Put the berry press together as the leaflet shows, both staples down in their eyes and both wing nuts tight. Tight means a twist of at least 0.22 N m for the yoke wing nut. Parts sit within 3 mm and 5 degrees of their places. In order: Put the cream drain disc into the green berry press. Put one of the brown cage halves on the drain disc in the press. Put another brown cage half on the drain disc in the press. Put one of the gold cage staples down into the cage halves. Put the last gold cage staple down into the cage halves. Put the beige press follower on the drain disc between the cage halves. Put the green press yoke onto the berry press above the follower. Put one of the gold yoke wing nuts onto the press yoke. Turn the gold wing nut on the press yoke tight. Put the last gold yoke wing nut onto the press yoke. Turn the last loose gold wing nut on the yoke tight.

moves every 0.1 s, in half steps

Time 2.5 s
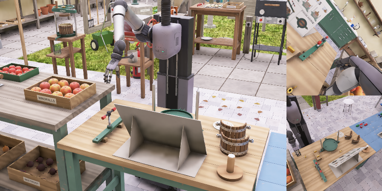C524 R457678715500600500448500414080t513490603i518589604m503590605r489590602e466587793

R503498500
R512494502
R526486503
R555470506
R586452509
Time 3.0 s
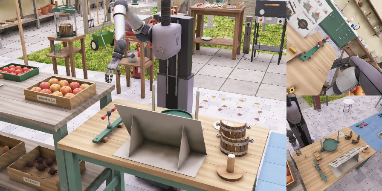C524 R460677716500600500448500414080t513490603i518589604m503590605r489590602e467585794

R616436513
R638426515
R648420518
R654418518
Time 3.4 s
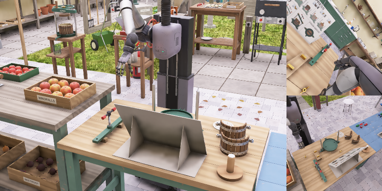C524 R478667717500600500448500414080t513490603i518589604m503590605r489590602e475579797

R651418518
R647422517e538480513
R627432516e513494503
R599446512e500502497
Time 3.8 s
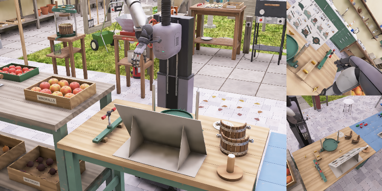C524 R498656720500600500448500414080t513490603i518589604m503590605r489590602e483575800

R563464508
hold
hold
hold
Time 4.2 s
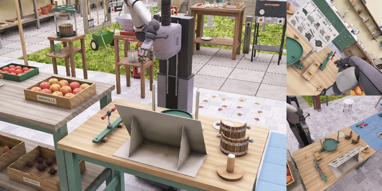C524 R508651721500600500448500414080t513490603i518589604m503590605r489590602e482575799

hold
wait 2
Rr500498500
Ri501500500m501500500r500479500
Ri502500500r501454487
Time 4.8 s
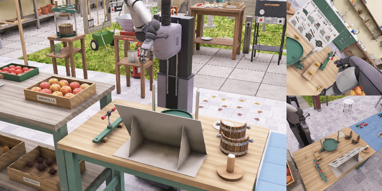C524 R508651721500600500448500414080t513490603i518589604m504590605r489583603e482575799

Rm502500500r502451465
Rr502469455
Rr501491470
Rr500499487
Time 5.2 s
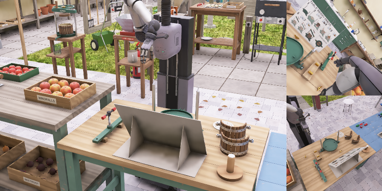C524 R508651721500600500448500414080t513489603i520589604m505590605r491534558e482575799

Rr500500496
hold
B500505501
B501513502
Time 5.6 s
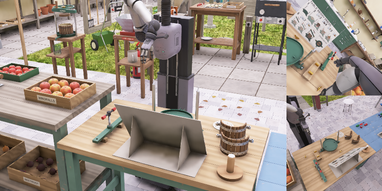C524 R509650721500600500449500414080t513489603i520589604m505590605r491534556e483575799

B502523503
B503532504
B504541505
B505549506
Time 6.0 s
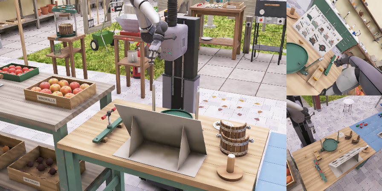C524 R522651712500600500450500414080t513489603i520589604m505590605r491534556e493575791

B505556507
B505561508
B506566508
B506570508
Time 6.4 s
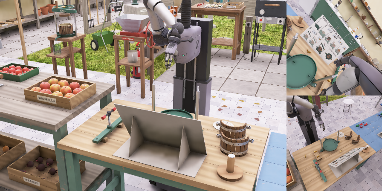C524 R545650696500600500452500413080t513489603i520589604m505590605r491534556e513575776

B506573509
B506574510
B507574510
B507573509
